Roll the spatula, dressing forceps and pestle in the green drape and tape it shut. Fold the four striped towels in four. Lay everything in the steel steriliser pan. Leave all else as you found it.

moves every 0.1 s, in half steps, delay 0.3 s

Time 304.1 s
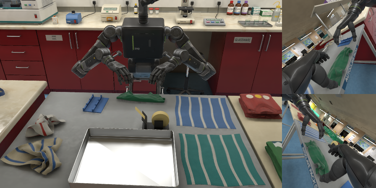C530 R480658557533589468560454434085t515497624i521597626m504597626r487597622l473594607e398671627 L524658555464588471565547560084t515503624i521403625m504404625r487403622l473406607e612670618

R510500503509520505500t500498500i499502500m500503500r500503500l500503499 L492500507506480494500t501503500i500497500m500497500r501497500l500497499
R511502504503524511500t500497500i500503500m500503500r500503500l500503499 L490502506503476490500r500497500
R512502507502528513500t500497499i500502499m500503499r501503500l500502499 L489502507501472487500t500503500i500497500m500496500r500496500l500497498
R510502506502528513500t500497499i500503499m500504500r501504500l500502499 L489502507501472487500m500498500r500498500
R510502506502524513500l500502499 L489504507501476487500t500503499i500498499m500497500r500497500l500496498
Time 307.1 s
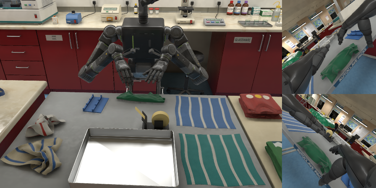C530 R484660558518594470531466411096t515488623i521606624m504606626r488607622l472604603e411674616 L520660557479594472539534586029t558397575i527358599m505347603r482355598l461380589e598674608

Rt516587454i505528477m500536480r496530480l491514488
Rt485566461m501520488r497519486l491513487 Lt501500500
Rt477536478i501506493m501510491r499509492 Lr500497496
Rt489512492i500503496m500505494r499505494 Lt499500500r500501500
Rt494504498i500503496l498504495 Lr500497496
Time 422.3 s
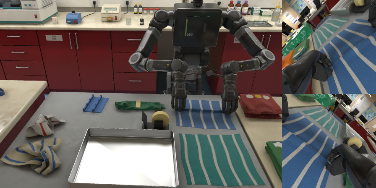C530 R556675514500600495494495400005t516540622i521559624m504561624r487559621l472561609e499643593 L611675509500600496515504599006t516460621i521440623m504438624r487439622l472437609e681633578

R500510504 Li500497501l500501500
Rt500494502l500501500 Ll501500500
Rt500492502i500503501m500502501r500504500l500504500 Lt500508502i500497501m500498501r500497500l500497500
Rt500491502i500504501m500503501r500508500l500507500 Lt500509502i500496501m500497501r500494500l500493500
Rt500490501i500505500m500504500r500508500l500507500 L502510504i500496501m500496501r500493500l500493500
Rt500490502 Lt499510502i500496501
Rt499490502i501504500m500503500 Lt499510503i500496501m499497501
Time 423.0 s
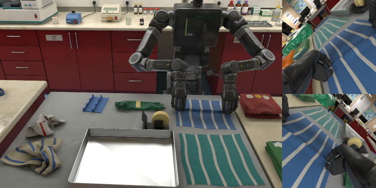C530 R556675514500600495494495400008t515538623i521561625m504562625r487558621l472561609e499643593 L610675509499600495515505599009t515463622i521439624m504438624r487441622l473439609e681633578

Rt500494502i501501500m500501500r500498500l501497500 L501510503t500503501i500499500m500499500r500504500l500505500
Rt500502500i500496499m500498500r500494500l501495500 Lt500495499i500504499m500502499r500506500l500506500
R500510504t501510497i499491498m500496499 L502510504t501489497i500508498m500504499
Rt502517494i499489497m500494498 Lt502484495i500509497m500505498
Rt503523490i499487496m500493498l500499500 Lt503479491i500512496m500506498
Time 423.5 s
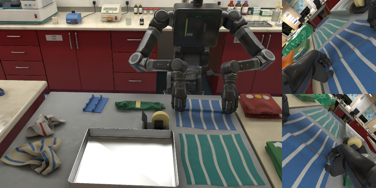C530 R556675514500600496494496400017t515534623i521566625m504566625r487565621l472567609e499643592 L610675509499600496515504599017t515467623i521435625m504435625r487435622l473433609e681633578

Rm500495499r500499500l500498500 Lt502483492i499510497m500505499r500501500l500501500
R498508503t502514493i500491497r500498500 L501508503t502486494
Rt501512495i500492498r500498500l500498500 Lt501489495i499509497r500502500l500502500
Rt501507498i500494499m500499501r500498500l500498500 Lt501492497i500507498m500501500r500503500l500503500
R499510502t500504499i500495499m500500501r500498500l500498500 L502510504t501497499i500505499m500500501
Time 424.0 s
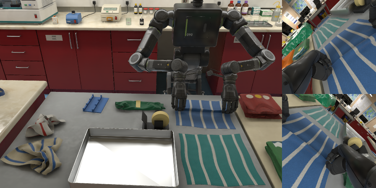C530 R556675514500600496494496400000t516545620i520558623m504558623r487560621l473562609e499643593 L611675509499600496515504599000t516455620i521441623m504442622r487440622l473438609e681633578

Rt501507497i500493498m500499500r500498500l500498500 Lt501493498i500507499m500501501
Rt500507498i500494499m500499500r500498500l500498500 L501512503m500501500r500501500l500501500
Rt501514494i500490497m500497499 Lt502483492i500513496m500504499r500501500l500501500
Rt502521490i499487495m500495498 L501512503t502481491i499513495m500505498r500502500l500502500
Rt503525486i499484493m500494497r500499500l500499500 Lt503476487i499516494m501506498
Rt503525486i499483493 L501510503t503475486i499517493
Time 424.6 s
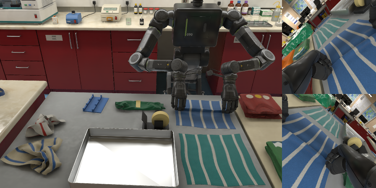C530 R556675514500600495494495400000t516544621i521557624m504557623r487556621l473558609e499643593 L610675509499600495515505599000t516456621i521442624m504444623r487444622l472442609e681633578

Rt504526486m500494498 Lt504474486i499518493m500506498r500501500l500501500
Ri500482493r500499500l500499500 Lr500501500l500501500
R497510501m501493498 L501512503t503474485i499519492l500501500
Rt504526485i501481492r500498500l500499500 Lt504474485i500520492m501507497r500502500l500502500
Rt505527485m501493497l500499500
Ri501481492l500499500 Lt502474485
Lt501474485r500501500
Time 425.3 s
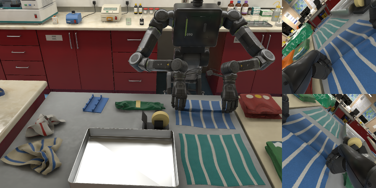C530 R556675514500600495494495400000t515545621i518557625m504555624r487554621l472556609e499643593 L611675509499600495515505599000t517454621i522442625m503446623r487447622l472445609e681633578

Ri499480492l500499500 Lm500505498
hold
R501510503t503527485r500499500 L501510503t501474485
R499504502m500493497 L501504503l500501500
R499496502504496500500l500499500 L501496503503498499500t501473485
R500484500504494500500t504528484i499479491 L499484502503496499500
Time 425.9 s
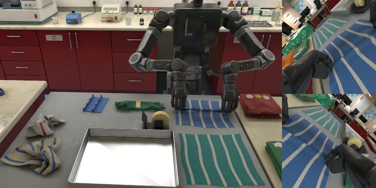C530 R556675514500600495494495400000t516546621i521557625m504554624r487552621l472554609e499643593 L611675508499600495515505599000t519453621i526444624m504449623r487449622l472446609e681633578

R498470499502492501500m501492496r500499500 L499470502503496499500i493519492m501505497r500501500
R499454497500492500500t504528484 L500456500501496498500m501506497
R499446497500492500500 L501448498501496498500i496521491
R500444493 L500444496
R497444489 L500444493
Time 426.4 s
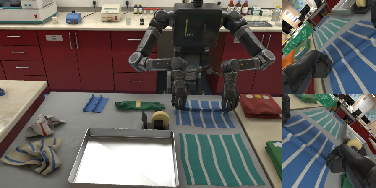C530 R556671514500600497498497400000t515546622i519557625m504554624r487551621l472553609e498642591 L610672509500600497513503599000t516451621i520442625m504449623r487449622l472447609e681632577

R499446486 L498446492
R500446484 L497446489l500501500
R501446482 L498446487t501474484e494470483
R499450481 L499448486
R499450478 L498450483
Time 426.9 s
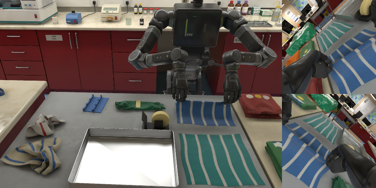C530 R556658511500600497501497400000t515546622i519558625m504554624r487551621l472553609e498636587 L610659507500600498511502599000t519452621i523442626m504450623r487450622l472447609e680628574

R498452476 L499452481
R500452472500500500500 L500450477
R499454469 L498454476
R498460471 L498460476
R498468476 L499466478
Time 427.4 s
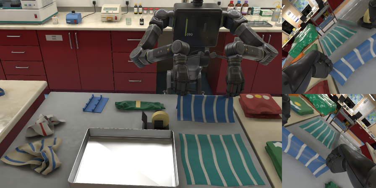C530 R555646505500600497501497400000t515546622i519558625m504554624r487551621l472553609e501630581 L610647502500600498511502599000t519452621i523442626m505450623r487450622l472448609e678621569

R499476481 L500474484
R501482487 L500480488
R500490493
hold
hold
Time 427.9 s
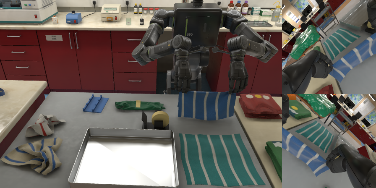C530 R555638498500600498501498400000t515546622i519558625m504554624r487551621l472553609e505624575 L610638496500600498511502599000t519452621i523442626m505450623r487450622l472448609e674615566

hold
hold
hold
hold
hold
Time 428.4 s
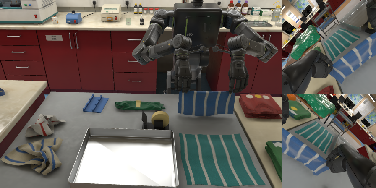C530 R555638498500600498501498400000t515546622i519558625m504554624r487551621l472553609e505623575 L610638496500600498511502599000t520452621i523442626m505450623r487450622l472448609e674615565

hold
hold
hold
hold
R501496503
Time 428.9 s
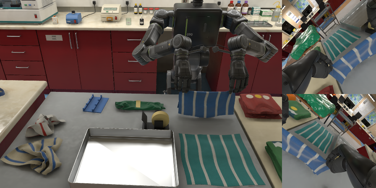C530 R555638498500600498501498400000t515546622i519558625m504554624r487551621l472553609e505623575 L610638496500600498511502599000t520452621i523442626m505450623r487450622l472448609e674615565

hold
hold
hold
R500504523491500499500e480512514 L501504522490500501500
R501512547483500502500e463528532 L503510543483498502500
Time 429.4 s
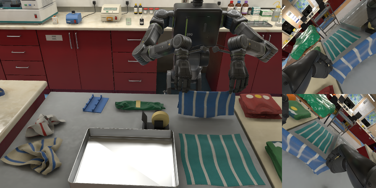C530 R555638498500600498501498400000t515546622i519558625m504554624r487551621l472553609e505623575 L610638496500600498511502599000t520452621i523442626m505450623r487450622l472448609e674615565

R501518563478500501500 L503518559478500501500
R504518562477500500500 L503518559476500502500
R502522557477500500500 L502522557476500502500e538528534
R501526554478500501500 L501526554478500501500
R502530552478500501500 L501530554478500501500
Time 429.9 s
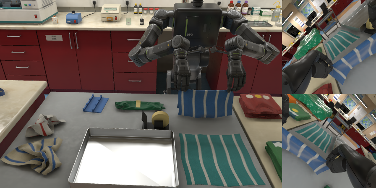C530 R555640506499599486501486401000t515546622i519558625m504554624r487551621l472553609e499628580 L610640503500599486511514598000t519452621i523442626m505450623r487450622l472448609e679619569

R503532550477500500500 L502534552478500501500
R503536548477500500500 L503536548477500500500
R503536543478500501500 L501536542478500501500
R500526528486500501500 L500524528486500501500
hold
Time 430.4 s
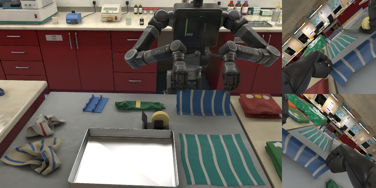C530 R556647518499594467501467406000t515546622i518558625m504554624r487551621l472553609e492637592 L611648515498594467510533594000t519452621i523442626m505450623r487450622l472448609e687627578

hold
hold
hold
hold
R501498503
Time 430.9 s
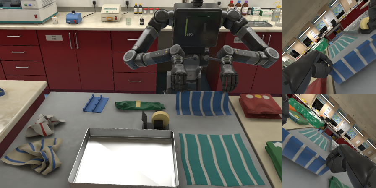C530 R556652522498591459501459409000t515546622i518558625m504554624r487551621l472553609e489642600 L611652519498591459510541591000t519452621i524441626m505450623r487450622l472448609e690632583

R501502505497500501500 L500502504497500501500
R501508510495498501500 L499508509493500500500
R501516514490500501500 L501516514488500500500
R501520519486500501500 L502520520487500499500
R500526523481500501500e489516535 L502526524484500500500
R501530526478500501500 L502532529479502500500
R502536529478500501500 L501536531477502500500e512524535
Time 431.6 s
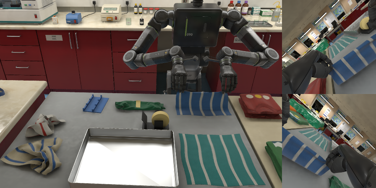C530 R556653523498590456502456410000t515546622i518558625m504554624r487551621l472553609e489643602 L611653520498590456510544589000t519452621i524441626m505450623r487450622l472448609e690634585

R501536531478500501500 L501536531477500500500
R501536531477500500500 L501536531477500503500
R501538531477500500500 L501538531478500501500
R503538532478500501500 L503538532478500501500
R503536532478498501500 L502536533478500501500i496523490
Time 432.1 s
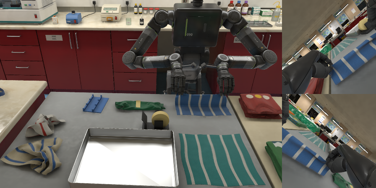C530 R556661529497581442502442419000t515546622i518558625m504554624r487551621l472553609e487648612 L611661526498581441511559580000t519452621i524441626m505451623r487450622l472448609e693640593

R503530532481498501500 L500530532481500501500
R501526531484500500500 L501524531484500500500
R501520526488500500500 L500520523488500500500
R501514519493500500500 L502514517493500500500
L501506510
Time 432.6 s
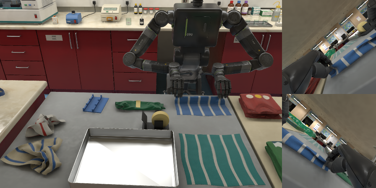C530 R557669536497569428503428431000t515546622i518558625m504554624r487551621l472553609e486653624 L611670534497569428510572569000t518451621i522441626m504451622r487450622l472448609e693647602

R501502503
L500500500
Le501496494
hold
hold
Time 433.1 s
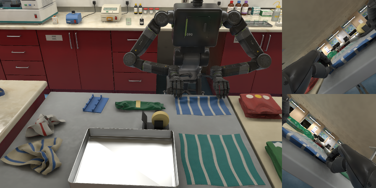C530 R557672540497565424503424435000t515546622i518558625m504554624r487551621l472553609e487654628 L612672538497565424510576564000t518451621i522441626m504451622r487450622l472448609e693649605

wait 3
R499500497 L502500497
hold
R499500497
hold
hold
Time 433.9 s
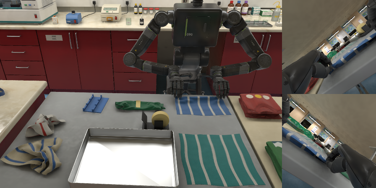C530 R557673540497565424503424435000t515546622i518558625m504554624r487551621l472553609e487654628 L612673537497565424510576564000t518451621i522441626m504451622r487450622l472448609e693648605

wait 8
Lt502474485m500504498
Rt504522489i501482493m500495498r500501500l500501500 Lt500481489i498519492m500502499r500499500l500498500
R500498500t502506498i502492498m500500499r500505500l500504500 Lt498497498i499510496m500497501r500496500l500495500
Rt500491502i502500500m500505501r500508500l500506500 L500498500t497512503i499501499m500491503r500492500l500493500
Rt500489502i502501500m500505501r500507500l500506500 Lt497514503i499500499m500490503r500492500l500494500
R500498500t499489502i501502499m500504501l500505500 Lt496515503m500491502l500495500
Rt500495501i501502500 L500498500t498507501m500497500
Ri500501500 Lt500501500
